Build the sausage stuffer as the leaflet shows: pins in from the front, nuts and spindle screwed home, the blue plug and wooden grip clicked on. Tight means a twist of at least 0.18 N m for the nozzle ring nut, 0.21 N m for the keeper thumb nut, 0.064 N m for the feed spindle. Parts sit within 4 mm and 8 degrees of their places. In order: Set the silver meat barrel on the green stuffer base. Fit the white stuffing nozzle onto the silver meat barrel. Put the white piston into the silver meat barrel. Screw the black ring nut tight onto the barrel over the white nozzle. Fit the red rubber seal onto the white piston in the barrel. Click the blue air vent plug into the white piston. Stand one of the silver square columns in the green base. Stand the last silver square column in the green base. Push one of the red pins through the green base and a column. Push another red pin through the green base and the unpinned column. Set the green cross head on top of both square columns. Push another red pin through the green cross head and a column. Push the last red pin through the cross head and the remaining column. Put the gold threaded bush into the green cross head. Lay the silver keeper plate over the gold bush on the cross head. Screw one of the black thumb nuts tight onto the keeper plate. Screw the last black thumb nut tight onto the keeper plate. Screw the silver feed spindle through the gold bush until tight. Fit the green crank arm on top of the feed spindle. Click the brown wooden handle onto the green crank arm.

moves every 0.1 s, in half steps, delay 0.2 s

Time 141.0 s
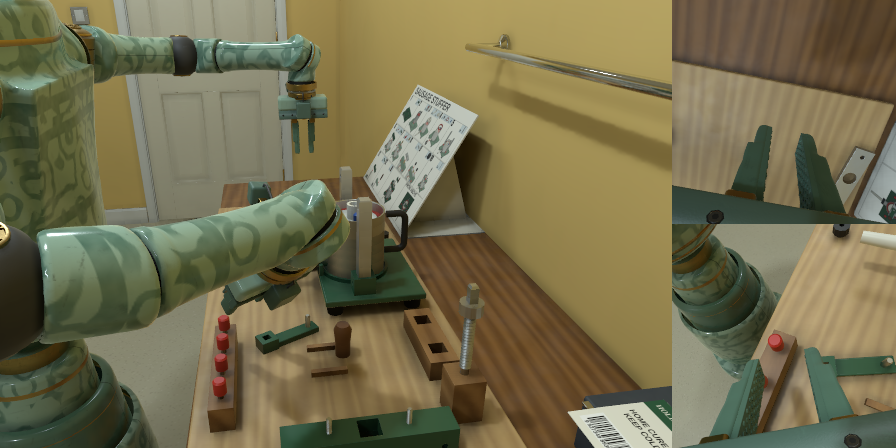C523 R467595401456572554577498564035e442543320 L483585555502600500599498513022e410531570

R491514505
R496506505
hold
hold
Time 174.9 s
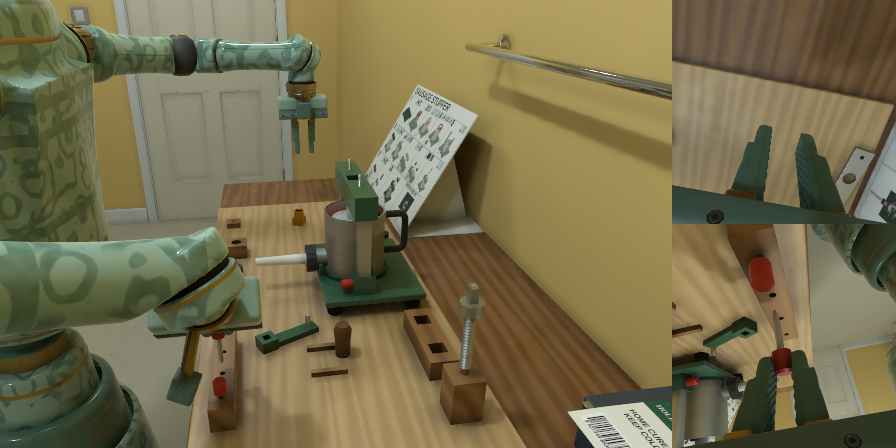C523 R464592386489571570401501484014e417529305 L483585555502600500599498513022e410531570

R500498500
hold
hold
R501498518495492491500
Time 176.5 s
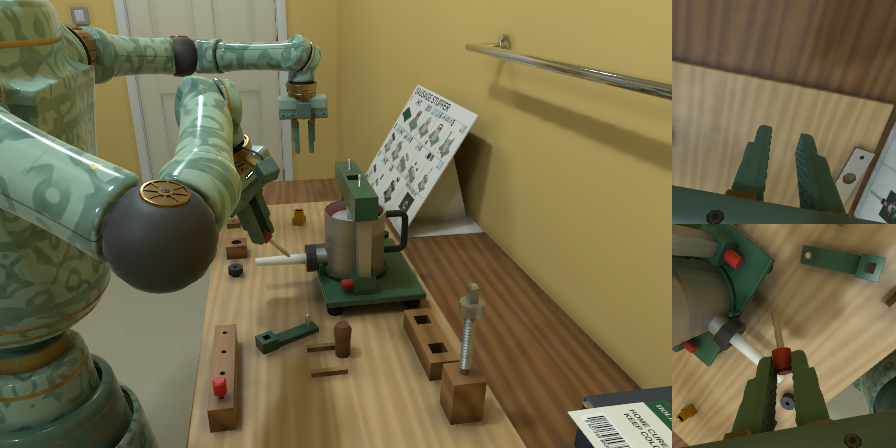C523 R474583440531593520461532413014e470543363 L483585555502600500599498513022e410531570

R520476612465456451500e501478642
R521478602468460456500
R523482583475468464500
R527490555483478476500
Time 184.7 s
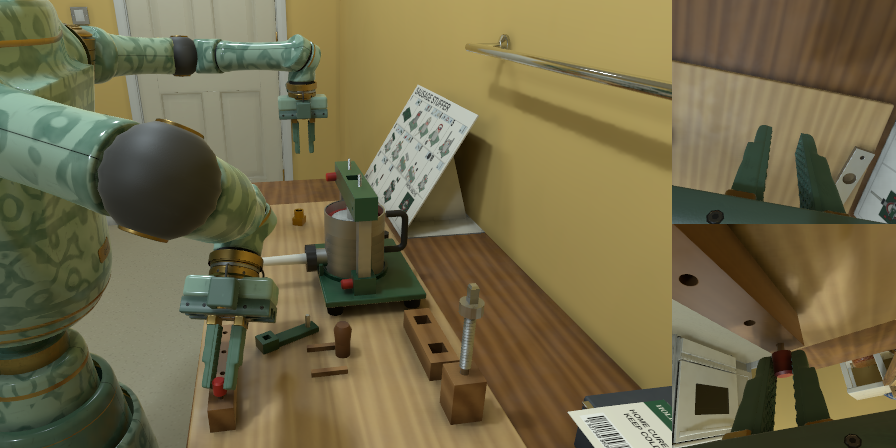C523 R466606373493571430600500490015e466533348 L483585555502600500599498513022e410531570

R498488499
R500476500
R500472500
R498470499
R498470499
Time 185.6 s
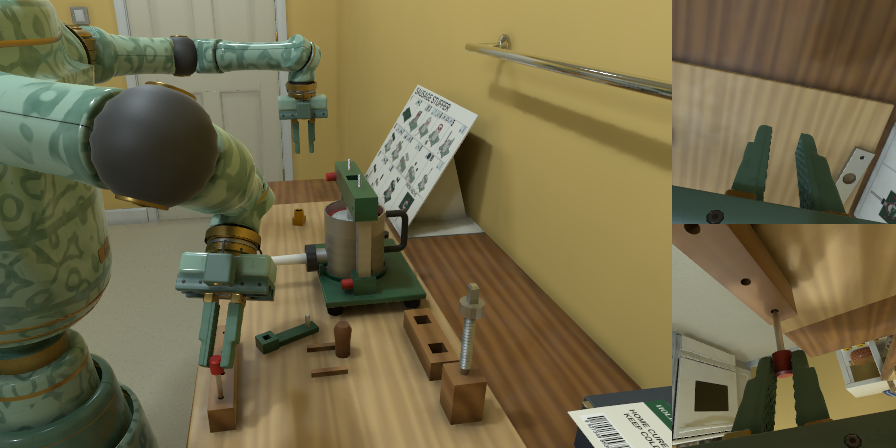C523 R466597373494571430600500490015e467526347 L483585555502600500599498513022e410531570

R498484499
R500492500
hold
hold
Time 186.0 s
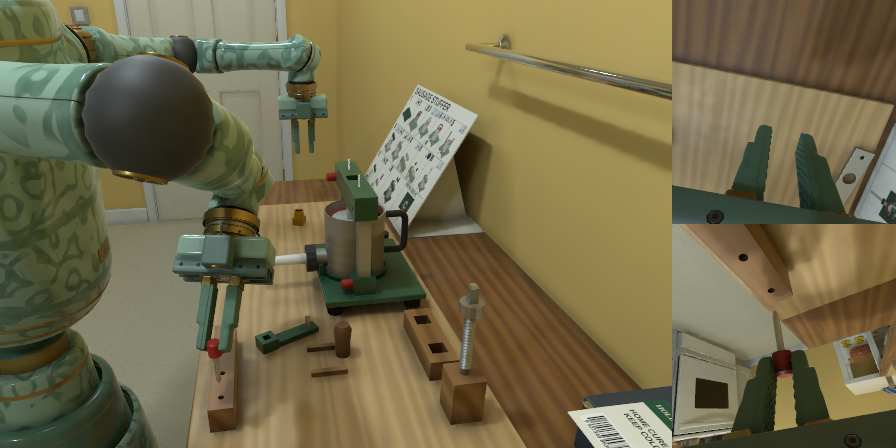C523 R465592373493571430600500490015e467521347 L483585555502600500599498513022e410531570

hold
R501498511506506492500
R506494528515514484500
R511490550529524474500
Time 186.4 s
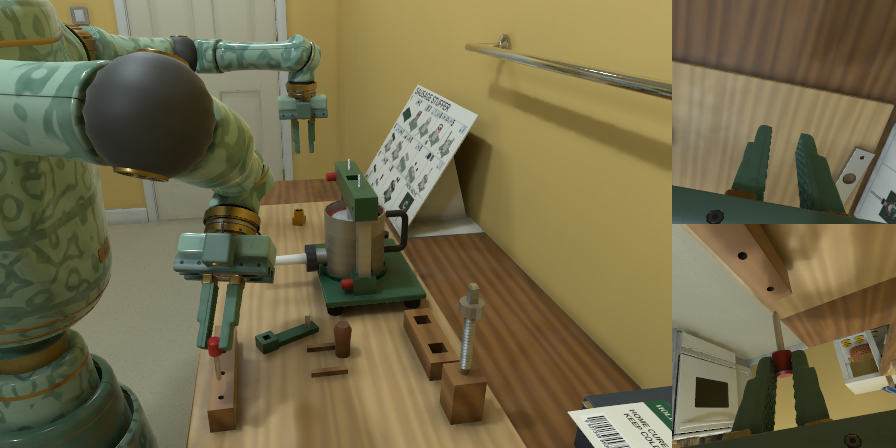C523 R466592373494572430599499490015e467521347 L483585555502600500599498513022e410531570

R517488568539532465500
R521486579544536461500e493512484
R524484581547538458500
R524484581547538458500
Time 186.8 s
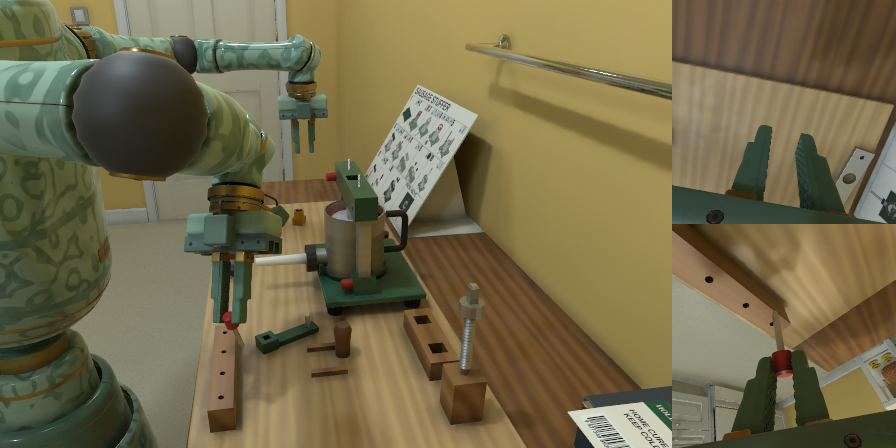C523 R470589388501588453591480464015e465521344 L483585555502600500599498513022e410531570

R526482583548538457500
R526478583548538457500
R527476581548536457500
R527476581548538457500
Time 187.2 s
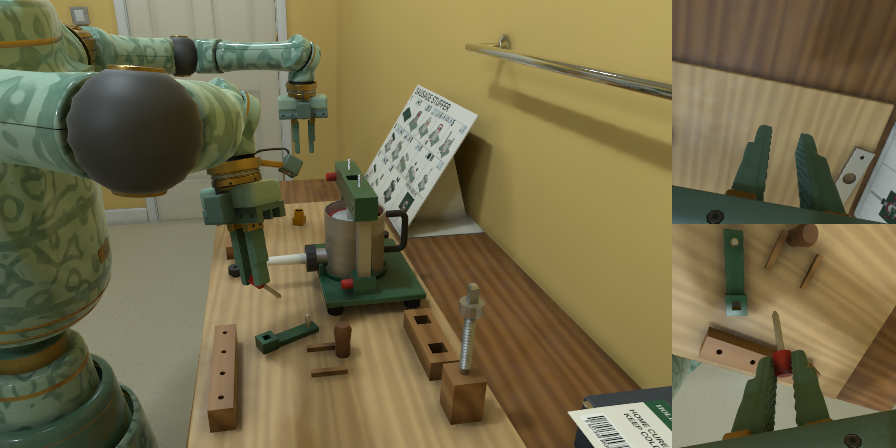C523 R476585405521596482568472432015e465523344 L483585555502600500599498513022e410531570

R528476580548538457500
R528474580548538457500
R528472577547536458500
R528474564539530465500
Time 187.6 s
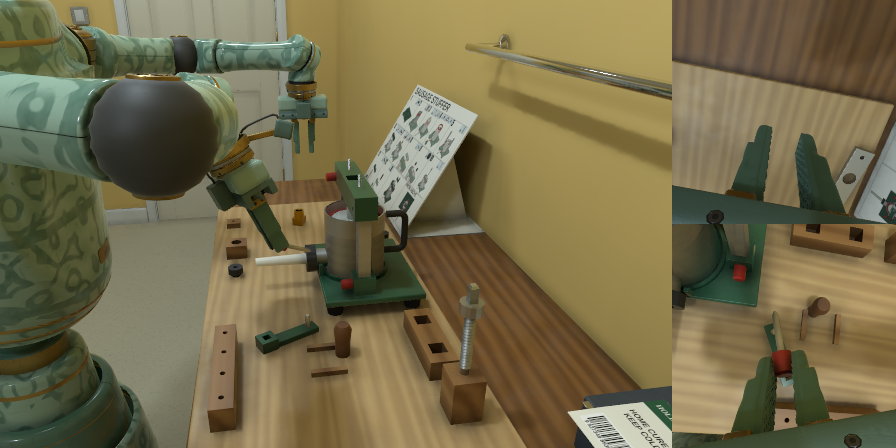C523 R482580422550587504537483409015e468525350 L483585555502600500599498513022e410531570

R530480552531524471500
R531488535521516481500
R530492520510508490500
R524496509504502495500
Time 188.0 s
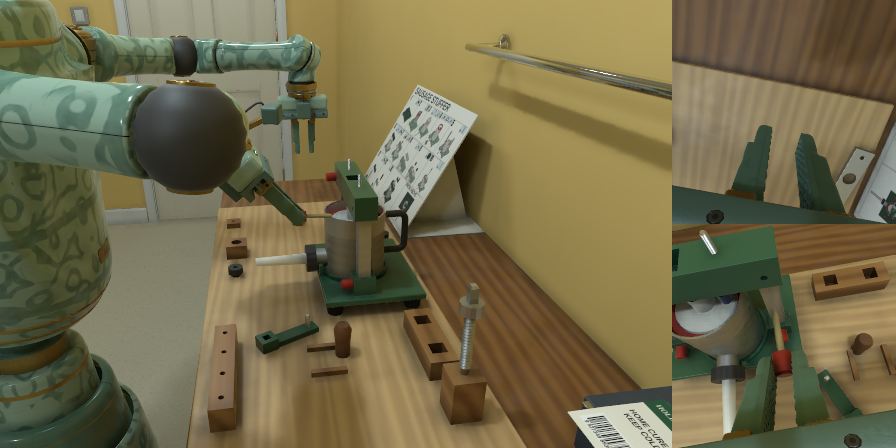C523 R489576434568573511517499401015e471528358 L483585555502600500599498513022e410531570

R515498504
hold
R501498498
hold
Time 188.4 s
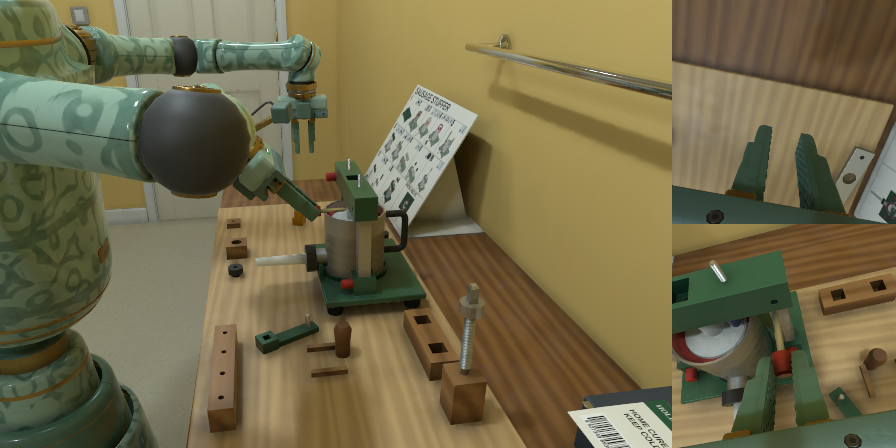C523 R493575435570571512516500401015e471528359 L483585555502600500599498513022e410531570

hold
R502500501501500498504
R504502501
R507502501
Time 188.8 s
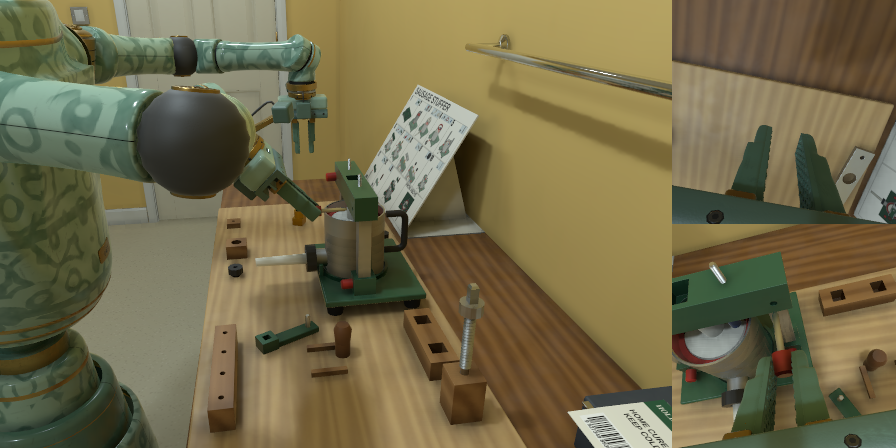C523 R493575435570571512516500401015e471528358 L483585555502600500599498513022e410531570

R508500499
R510498500
R509498502
R512498502
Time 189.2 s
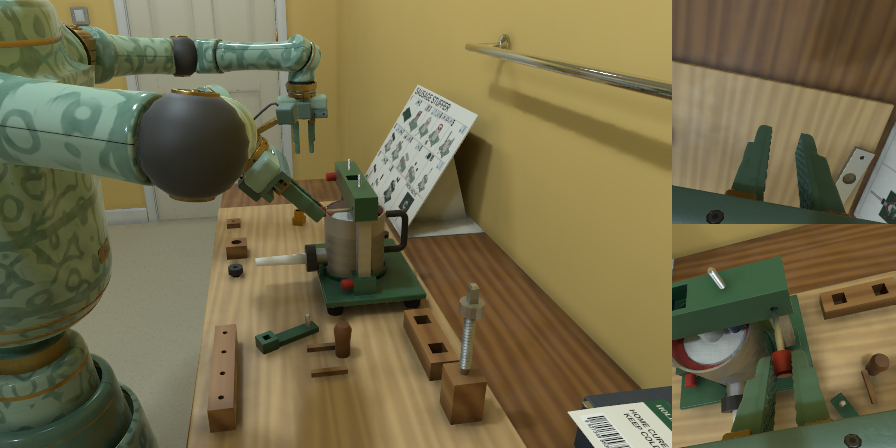C523 R495576435570571512516501401015e471529358 L483585555502600500599498513022e410531570

R514498501
R516500503
R515500504
R513500503
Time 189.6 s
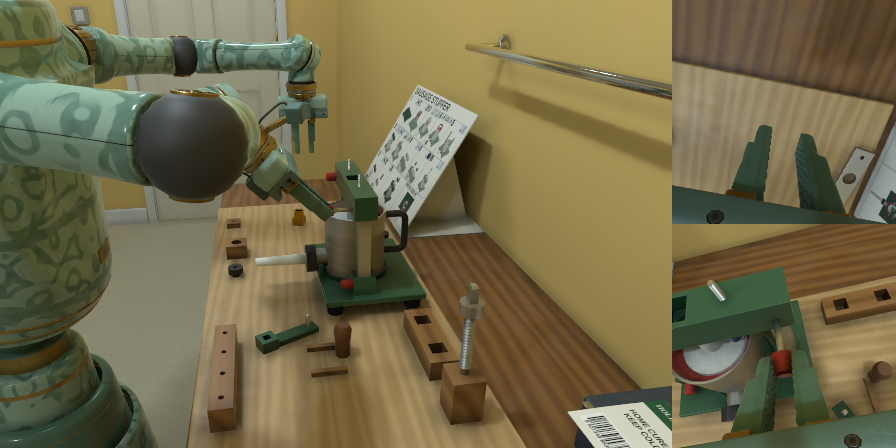C523 R498575436570570512516501401015e471529358 L483585555502600500599498513022e410531570

R516500503
R516500503
R517500501500502500500
R516500503
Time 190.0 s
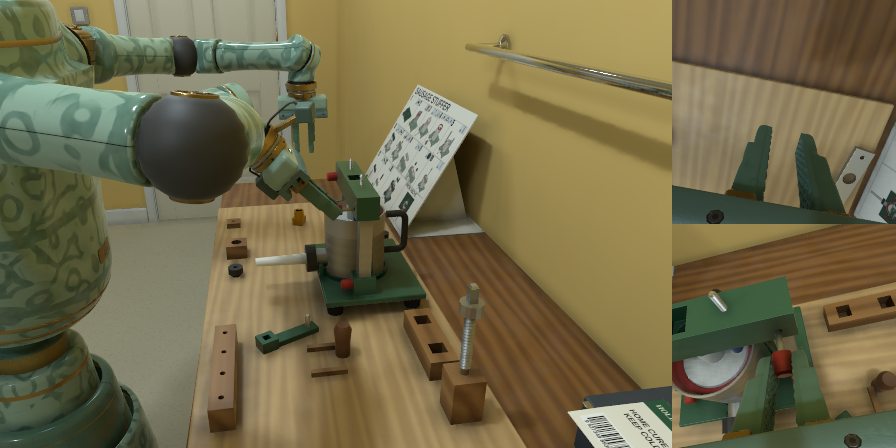C523 R502575436570570512516501401015e471529358 L482585555502600500599498513022e410531570

R516500503
R516500503
R516500503
R514500501
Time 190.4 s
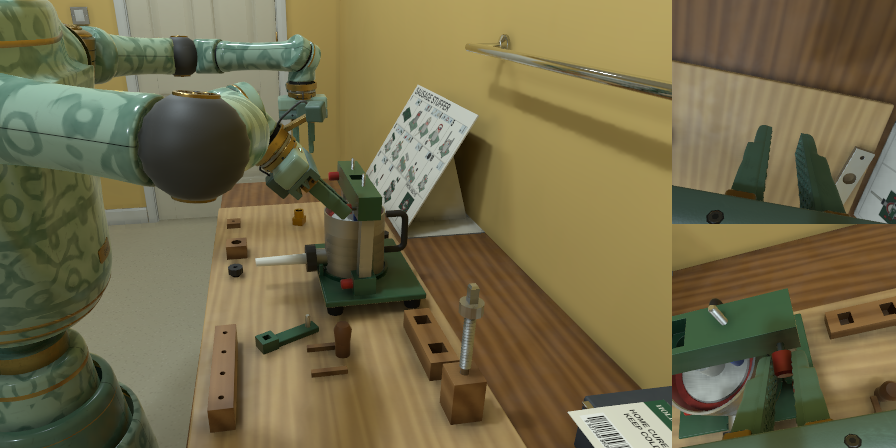C523 R505575437570571511516500401015e471529359 L482585555502600500599498513022e410531570

hold
R497500497
R494502498
R491502498
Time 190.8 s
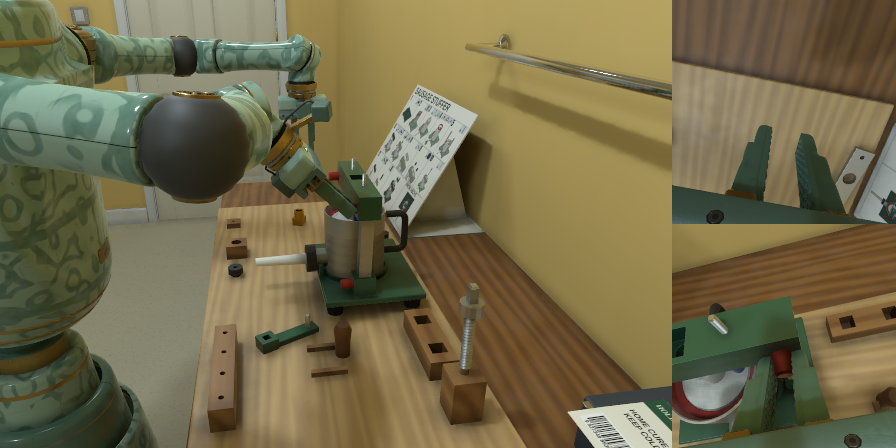C523 R506575437570570511516501401015e471529359 L483585555502600500599498513022e410531570

R491500498
hold
hold
R498500499500500500510 L499504486502512501520
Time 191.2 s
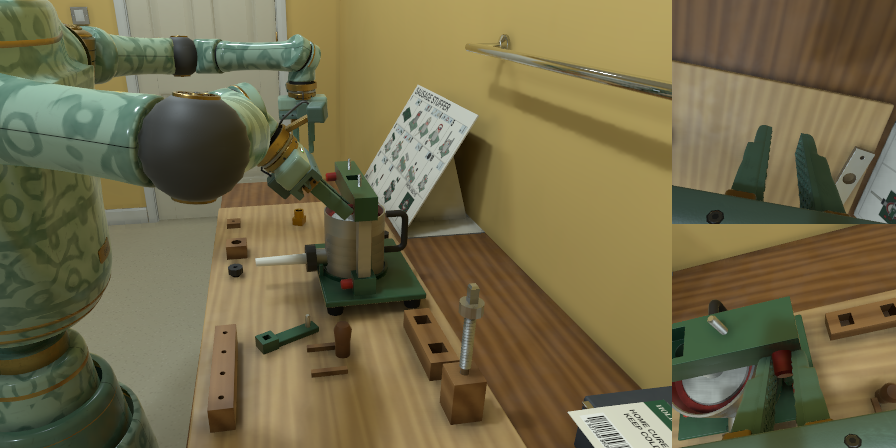C523 R505575437570570511516501401015e471530359 L483585555502600500599498513022e410531570

R498498499 L498512468502528501500
R491492498 L496522445500550500500
R483482496 L494528425499566502500
R469476490497500503500 L493530417499574502500
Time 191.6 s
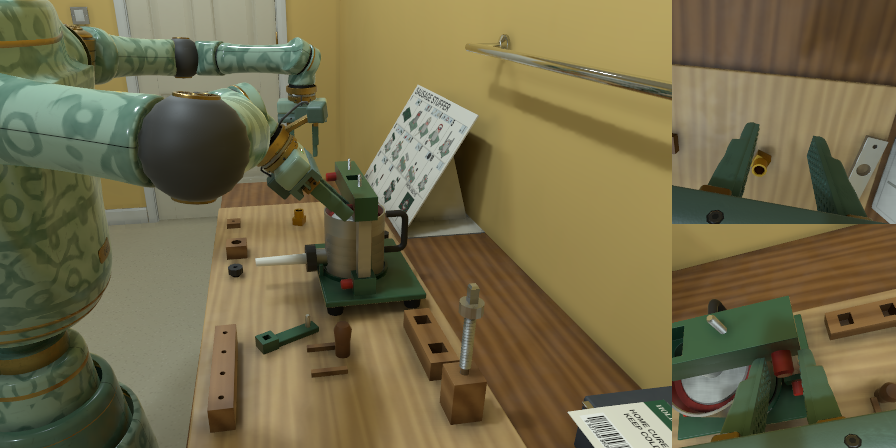C523 R504575436570570511515501401025e471529359 L482587548501600500600499491042e411533569

R461478481497500510500 L493532417500574500500
R459504462495500525500 L492534424500566500500
R461536440493500541500 L495534437499554502500
R464560424491500552500 L497534459499536502500
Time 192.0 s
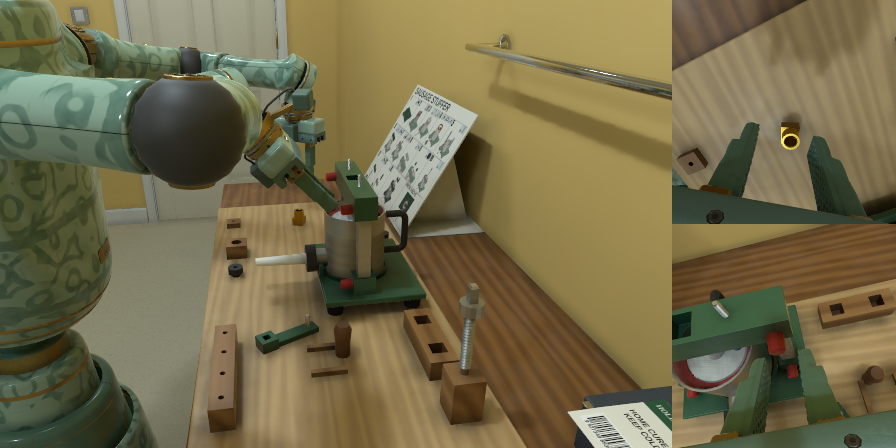C523 R497572432564577510516500401025e470525355 L480595531501600500581499441042e416538566

R464576414489500561500 L499532479500518500500
R464580411488500565500 L498526493498508499500
R466574415491500562500 L498516499
R472556433492500548500 L497508500
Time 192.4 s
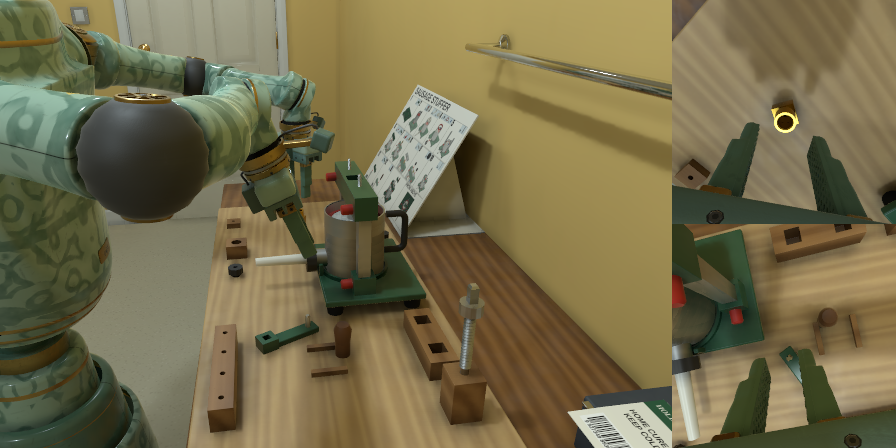C523 R489587415526596504516500401025e464529341 L480602525501600500569499427042e418543563

R481536456495500532500
R491516480497500516500
hold
R498498499
